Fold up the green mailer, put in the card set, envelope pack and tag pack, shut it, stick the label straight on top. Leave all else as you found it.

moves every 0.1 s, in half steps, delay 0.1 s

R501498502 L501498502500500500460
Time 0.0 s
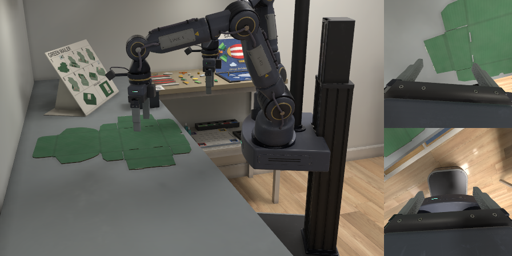C519 R518605665500600500512500599110e573516713 L462605560500600500511500599110e538529572

L496504530502500499460
L489514574504502499460
L483520605504502499500
L481522611506502501460
R503500500 L480522614506502501460
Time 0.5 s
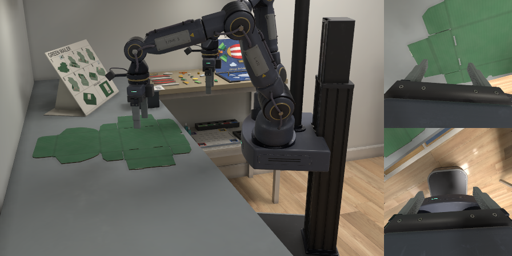C519 R518605666500600500512500599110e573516712 L458609578501600503512497599074e534529576

L481522609507502500460
L481522611507504500460
L481522611506504498460
L481520611504502499469
L480522610506502501500
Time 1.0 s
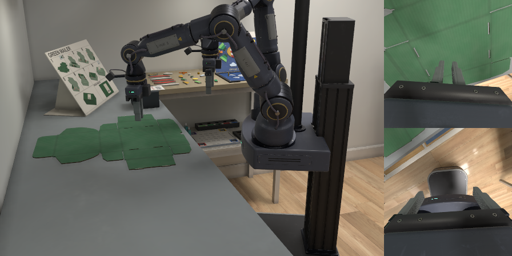C519 R518605665500600500512500599110e573516712 L454615605502600508515492599010e527532582

L481522609507502500500
L482522606507502500500
L481520609507502500500
L481520609506502501500
L481522609506502501500
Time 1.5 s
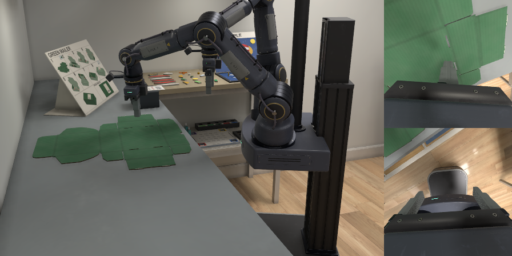C519 R518605666500600500512500599110e573516712 L448621634503599513516486598000e516538594

L481522609507502500500
L486516581
L495506535
L499498506501500502500
hold
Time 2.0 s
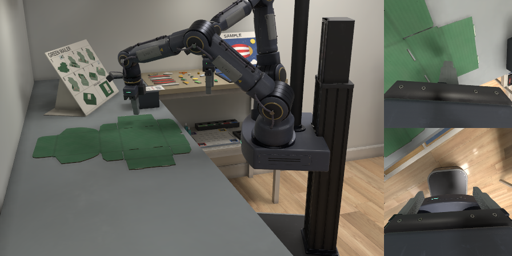C519 R518605666500600500512500599110e573516712 L444625654503599517517483597000e508545606

hold
hold
hold
L503498498
hold
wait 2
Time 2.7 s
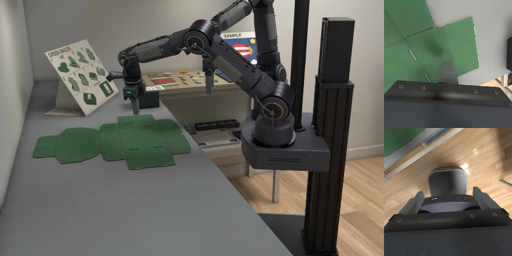C519 R518605666500600500512500599110e573516712 L444625653503599517518483597000e508545606

B502500505
B506501516
B513503532
B519505547
B523507559
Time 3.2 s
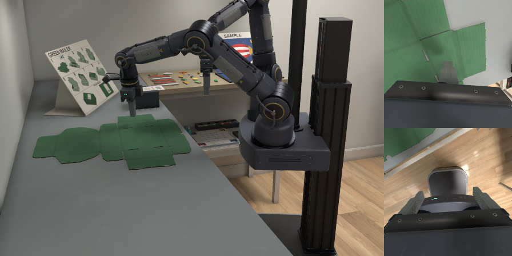C519 R513605660500600500505500600110e567516711 L441625643502599517511483598000e508545602

B526508568
B528508571
B527507570
B525507564
L504496502 B522506556
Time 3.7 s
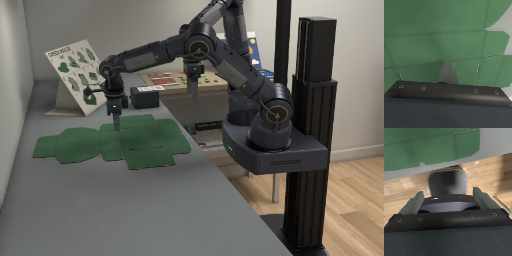C519 R499605637500600500481500598110e540516700 L433625602498599517487483598000e508545580

B517504543
B511503528
B505501513
hold
hold
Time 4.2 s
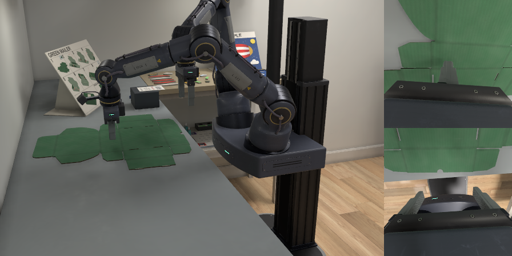C519 R495605625500600500469500595110e526516691 L434625584496598517476483595000e511545567

hold
hold
hold
hold
R459510514500502500460
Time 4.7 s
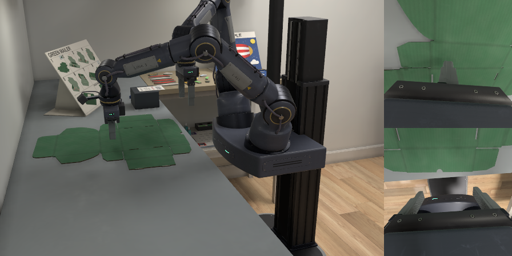C519 R495605626500600500470500595110e526516691 L433625584496599517476483595000e511545568

R416522530500502500460
R394528538500502500460
R393528536498502501500
R398526535498502501460
R398526535498502501460
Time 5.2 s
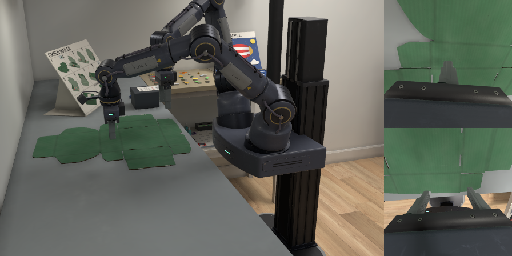C519 R472611633501600500471501596077e519518687 L433625584496599517476483595000e511545567

R399526534498502501460
R398526535500504503460
R398526535501504502460
R399526534
R397526534498502501500
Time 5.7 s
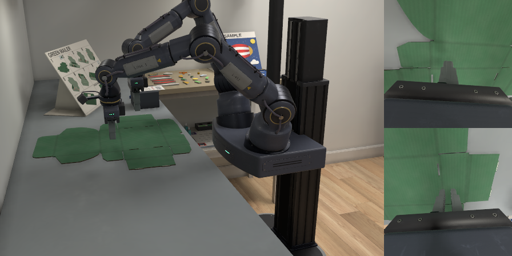C519 R441619644501600499474501597000e502525679 L433625584496599517476483595000e511545568

R397526534
R398526535498502501500
R405524533498504501500
R441514520
hold
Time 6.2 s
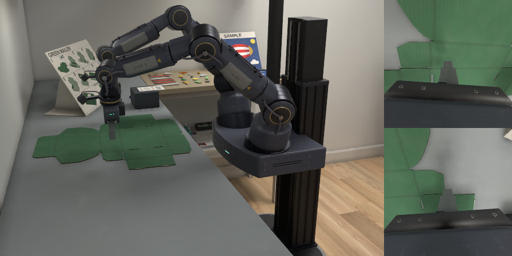C519 R418625652501600498476502597000e487535677 L433625584496599517476483596000e511545567

R502498499
R503498500501500502500
R503500500 L500502500
R504508502500502500500 L497518502500504500500
R506516505500504500500 L493534505500506500500
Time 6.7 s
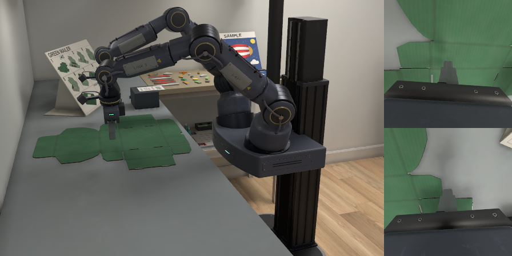C519 R417626652500600498476502597000e485536677 L433625584496599517476483596000e511545568

R505520507 L493534505
R504516502 L498526501
R503510500 L503518500
R503506500 L503512500
L501508502
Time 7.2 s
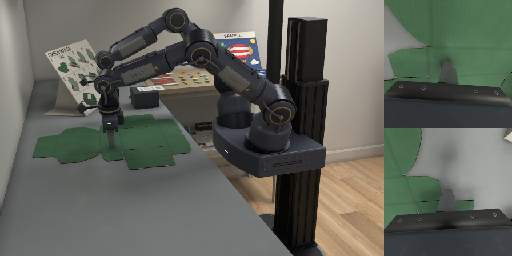C519 R418630653501600498478502597000e484537676 L432633585496599517478483596000e508548567

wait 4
R502498499
hold
hold
R503498500
hold
R502500499
R500510497 L501508502
R502518496 L501512502
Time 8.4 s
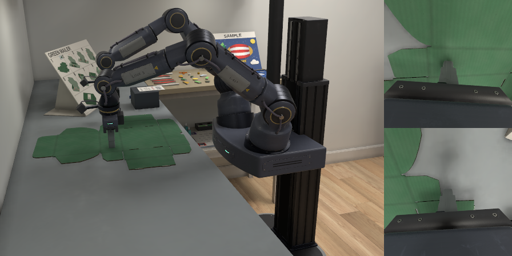C519 R418631653501600498478502597000e484537676 L432633585496599517478483596000e508548568

R504516492 L501514502
R505508489 L501516502
R504502488
R505500487 L501518502
R504492488
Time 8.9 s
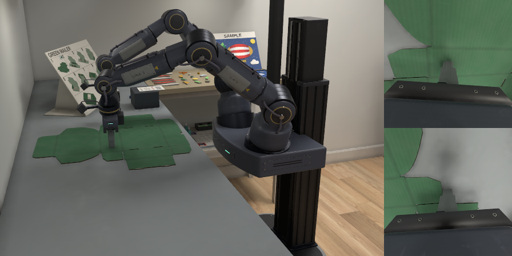C519 R418633651500600499478501597000e483538675 L432633585496599517478483596000e508548568

R503480490
R506460481497500500500
R508446470494500499500
R511448450489500498500
R515460435486500498500
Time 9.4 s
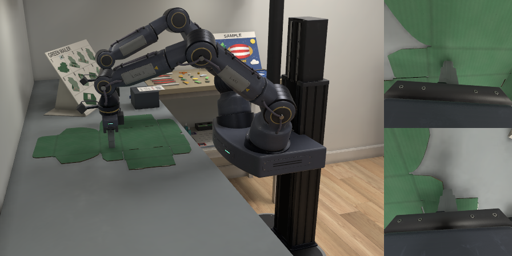C519 R419627649500600499478501598000e486536675 L432633584496599516478483596000e508548568

R521480422485500496500
R522498413485498496500
R515506428489500498500
R515512435489500498500
R514526444492500499500
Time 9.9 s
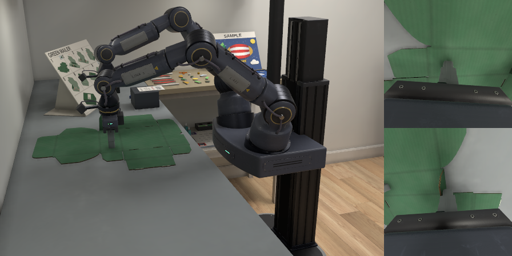C519 R422622631503599488478512597000e486536671 L432633584496599516478483596000e508548567

R513538452492500499500
R510536469
R504526485
R503516493 L502514503
R500510497 L502510503
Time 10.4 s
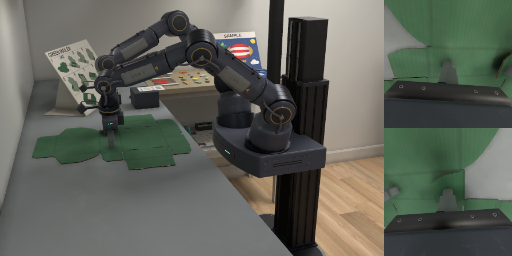C519 R425630621504598483478517596000e484540667 L432633584496599516478483596000e508548568

R502508499 L502504506
R501510502 L502498506
R501510502 L502486506
R501514502 L503474498
R501516502 L512462458496500501500
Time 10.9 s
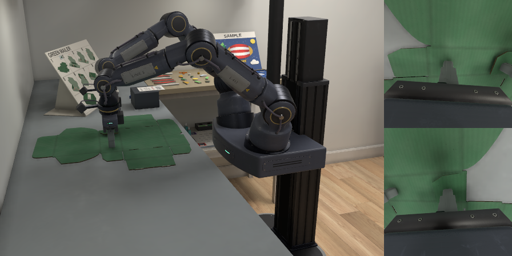C519 R425631620504598483478518596000e484540667 L432632585496599517478483596000e508548568

R501518502 L522460416489500498500
R501520502 L527472393485500496500
Re496508488 L529494389485500496500
R501522502 L527522396485500496500
L522540416488500496500
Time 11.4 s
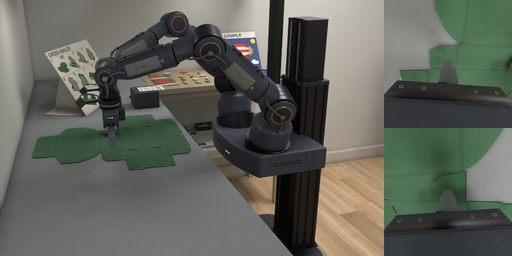C519 R425631620504598482478518596000e484540667 L437625564498600507478492597000e514544563

L513532452
hold
hold
hold
hold
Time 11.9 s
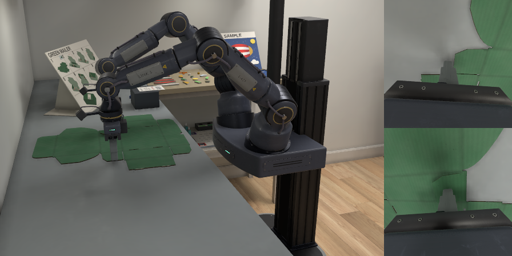C519 R425631620504598482478518596000e484540666 L440631553500600502478498598000e514546559

hold
L500498503
hold
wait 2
L506510501500496500500
L510520500500494500500
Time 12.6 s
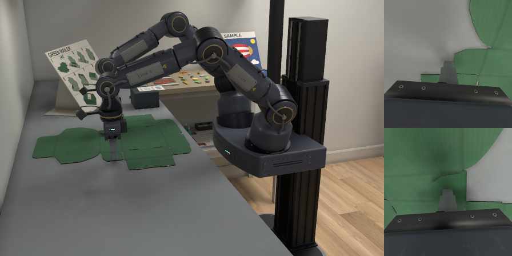C519 R425631620504598483478518596000e484540666 L440630553500600502478498598000e514546559

L508518504
L501508509
L496502512
L498500514
L496494512
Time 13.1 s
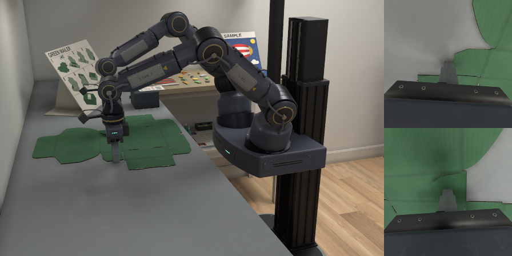C519 R425631620504598483478518596000e484540666 L441633554500600502475498597000e514546560

L498482511
L495460521
L493444532504500502500
L487448551510500503500
L483462566515500504500
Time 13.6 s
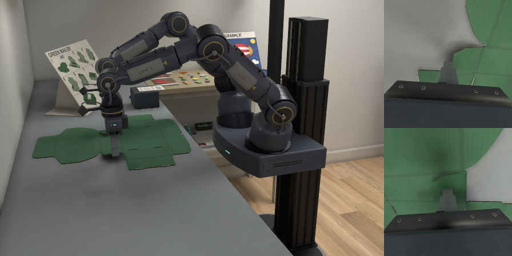C519 R425631620504598483478518596000e484540666 L440626556500600501475499597000e515544561

L481480580517502503500
L479500588515502504500
L482508572511500505500
L483512566510500503500
L486526556508500501500
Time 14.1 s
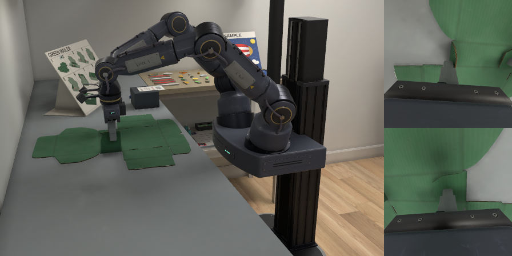C519 R425631620504598483479518596000e484540666 L436622573497599512476488596000e513543565

L487538548507500503500
L493536532
R503520500 L497528520503500500500
R501512494500496500500 L499518508
R499502491500494500500 L500512503
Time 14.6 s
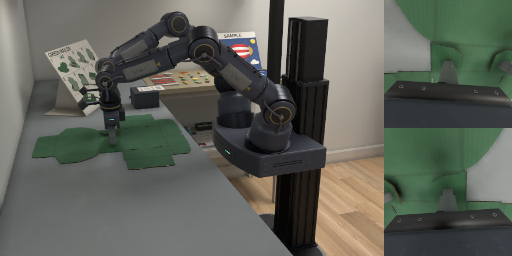C519 R425631620504598483479518596000e484540666 L433630584496599516476483596000e510546568

R499480491500494500500 L500508500
R501458494 L503508500
R502440499 L503510500
R500440500 L503508500
R500452500 L506492501
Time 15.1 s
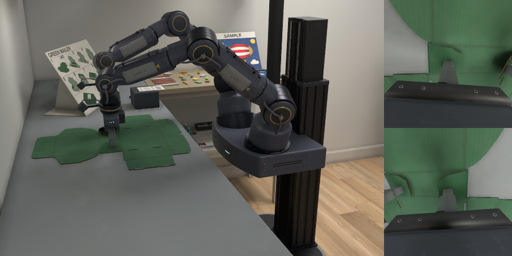C519 R424622619505598483475518595000e486538667 L433631584495598517476483595000e509547568

R502470499 L512472506
R504484495 L541454520497502500500
R504488492 L573450534494508499540
R504494492 L587464539491526501540
R504498492 L581480536491546504540
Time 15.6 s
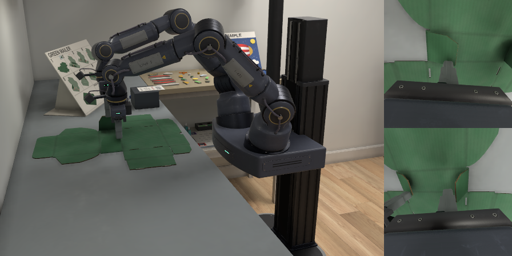C519 R424616618504598483475518595000e487537667 L443623589497599514480485597000e520536569

R503502490 L571492531492560503540
R505502489 L560500526492562503540
R519506482499498491500 L553504524492562503540
R533510474499496481500 L552504522492562503540
R540514470498494477500 L553504524492562503534
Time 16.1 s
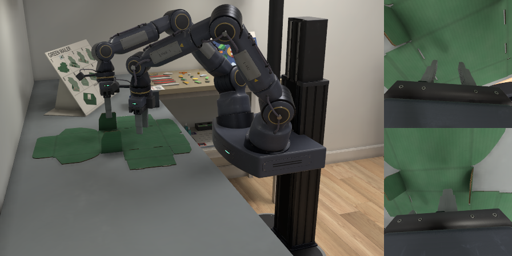C519 R426617615507598483475518595000e486538665 L458622596498600509528492596054e527531568

R541514468498494477500 L553504524493560505500
R543512467497494475500 L553504524493562505500
R541512468495494476500 L551504520494560502500
R541514468497494478500 L551504523494560502500
R541516471497496478500 L551506523493560505500
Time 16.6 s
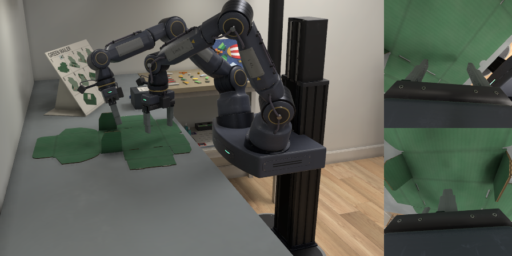C519 R437621605531593482475527593000e481546660 L473623602498600502579500562088e535527567

R542532476498496480500 L553516524493558505500
R538544485500496486500 L551526520494550502500
R524534493500498493500 L534520513496530501500
R509512499 L513506505
hold
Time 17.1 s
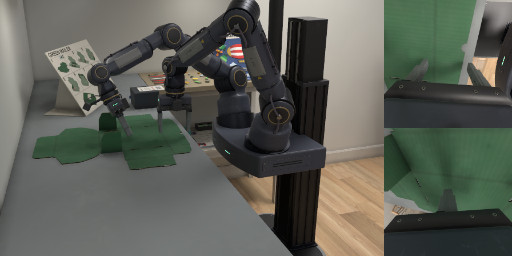C519 R446629601543588482476531592000e478551657 L484628607496600499597504525088e538525567

hold
R504508502 L501518502
R507518503 L500534500
R504520502 L497532500
R503514500 L493518497
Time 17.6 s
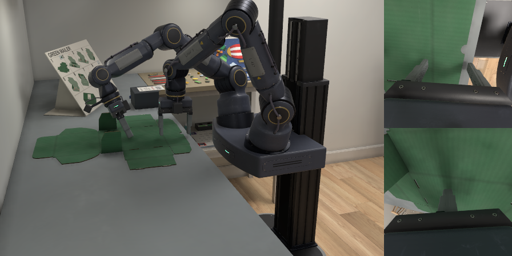C519 R446631601543588482476531592000e478551657 L484631607496600499597504525088e536526567

R503512500 L490506497
R504516502 L486504498e487510492
R506516501 L485504496
R507518503 L485502496
L490492497
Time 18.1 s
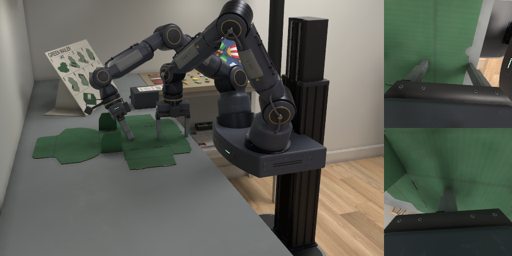C519 R446632601543588481476531592000e478551657 L482633606497600499597503525088e532528566

L489482498
L488470496
L483462497
L477458495
L477460495
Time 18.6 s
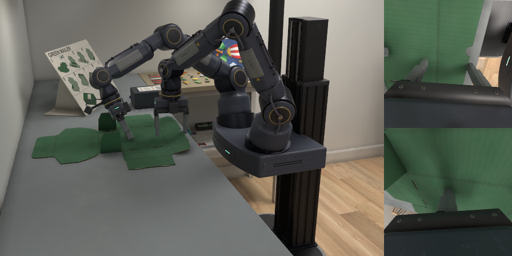C519 R446632601542589481476532592000e478551657 L481628606497600499597503525089e534528566

L508468501
L540484511
L537528511
L519568506
L497556500
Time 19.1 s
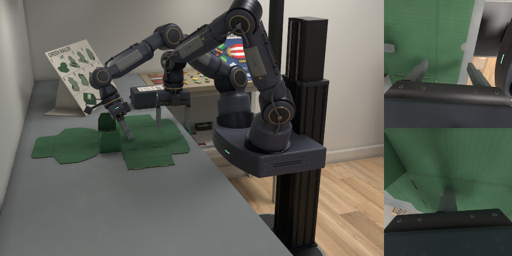C519 R446632601542589481476532592000e478551657 L483625607496600499597505525088e538526566

L485516496
L479484495
L479470495
L475462493
L471460491
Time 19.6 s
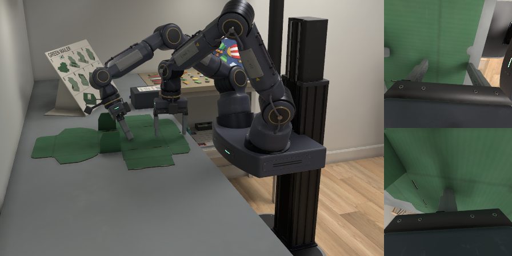C519 R446632601542589481476532592000e478551658 L479628606496600499597504525088e534528566

L470466492
L471476494500500500494
L488490496
L508502501502500499500
L515514504502500496500
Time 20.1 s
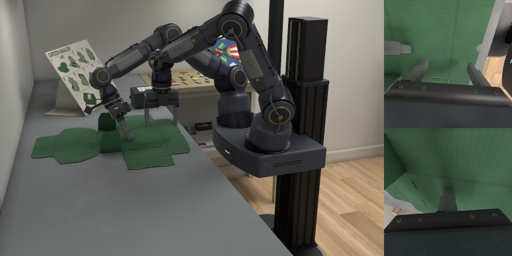C519 R446632601542589481476532592000e478551658 L473622604496600499597504525088e534528566

L512522504503500493494
L507518503501500494500
L504506502500500497494
hold
L503498500500500500494
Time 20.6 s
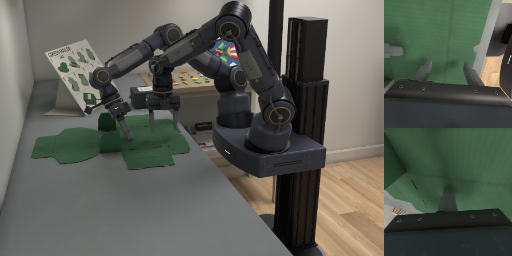C519 R446632601542589481476532592000e478551658 L475626605500600500597500525070e532529565

hold
L502498499500500500494
hold
L500500500500500500494
hold
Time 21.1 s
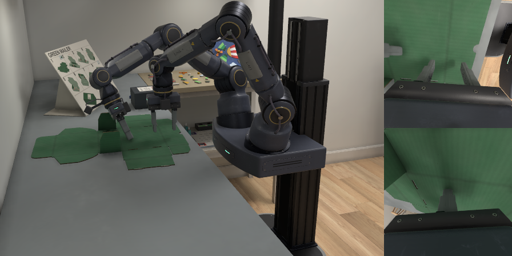C519 R446632601542589481476532592000e478551658 L475625604500600500597500525058e532529565

L501500502500500500494
hold
L503498500500500500494
hold
L500498500498500501494
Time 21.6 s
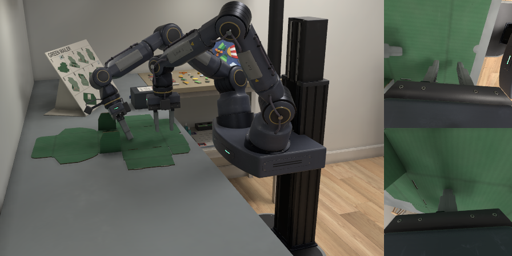C519 R446632601542589481476532592000e478551658 L475626605500600500597500525040e532529565

L500500500
L501500502500500500494
hold
L503498500500500500494
hold
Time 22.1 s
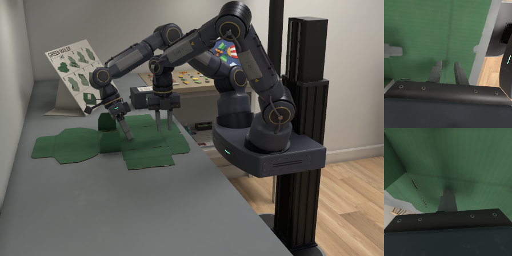C519 R446632601542589481476532592000e478551658 L475626605500600500597500525028e532529565

L500500500500500500494
L500500500
L502500499500500500494
L503498500
L501498502500500500497
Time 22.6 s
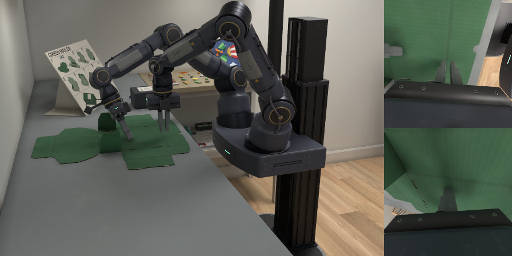C519 R446632601542589481476532592000e478551658 L475626604500600500597500525009e532529565

hold
L500500500500500500497
hold
hold
hold
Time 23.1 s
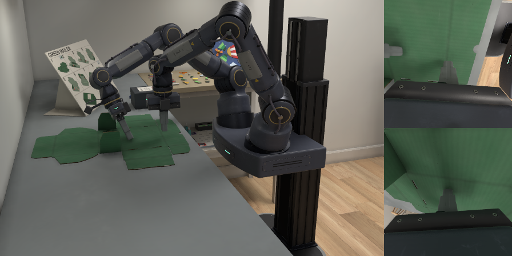C519 R446632601542589481476532592000e478551658 L475626604500600500597500525000e532529565

L504496502500500503540
L507494503500500503540
L508494501500500503540
L508496501500500503540
L518496505498502504540
L529498509499502506540
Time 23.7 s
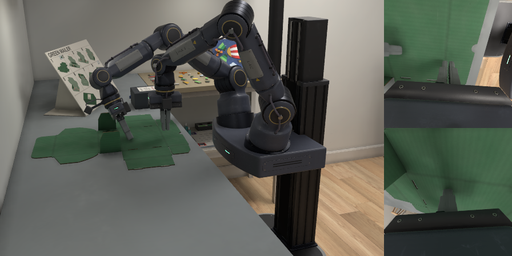C519 R446632601542589481476532592000e478551658 L476625605498600500597502525011e534528565

L529502509500500503540
L522506504500500500540
L518510505500500500534
L517514503
L512526504
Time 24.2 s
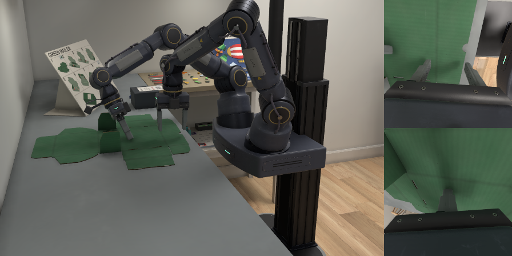C519 R446632601542589481476532592000e478551658 L482626606496600499597504525083e537526566

L504538502
L500532500
L499520498
L497508500
L494504499
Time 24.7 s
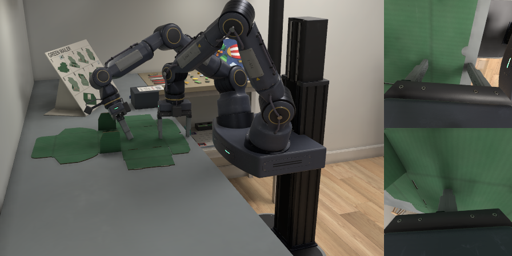C519 R446632601542589481476532592000e478551658 L483633607496600499597504525088e534528567

L489504498
L485502496
L485502496
L485502496
hold
